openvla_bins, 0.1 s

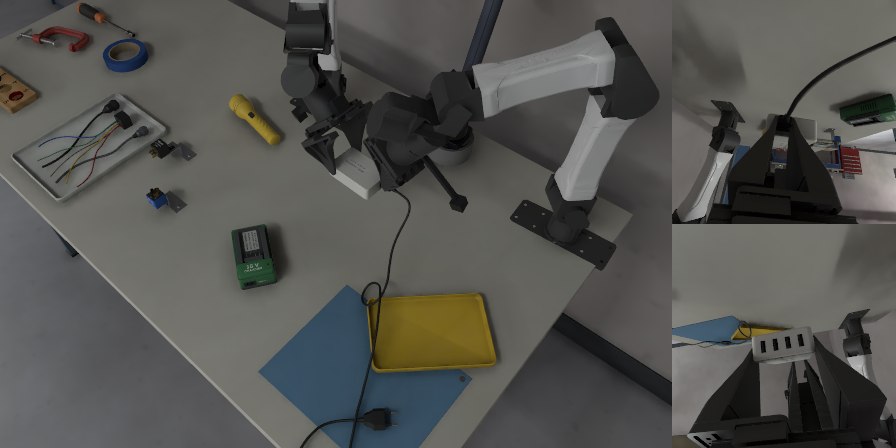R 15 -122 1078, 52 82 24, 70 -57 43, 66. L 99 -73 1036, -40 19 90, -71 55 -44, 17. Camera 1713, -3 -61 -79

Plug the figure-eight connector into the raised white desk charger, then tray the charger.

128 128 128 128 128 128 189 128 128 128 128 128 128 122
